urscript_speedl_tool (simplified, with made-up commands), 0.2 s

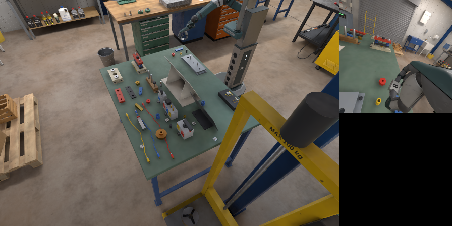R 136 1060 1902, -4 94 -33, -100 -3 6, 14, tips 17 25 106, 17 64 108, 6 44 68. Base. Camera 1226, 0 77 63, 100 0 0

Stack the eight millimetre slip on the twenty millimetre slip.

speedl(in_tool([0.063, -0.078, 0.119, 0.09, -0.11, -0.27]), a=5)
rq_move(225)
set_thumb([0.000, 0.000, 0.000])
set_index([0.000, 0.000, 0.000])
set_middle([0.000, 0.000, 0.000])
set_base([0.000, 0.000, 0.00])
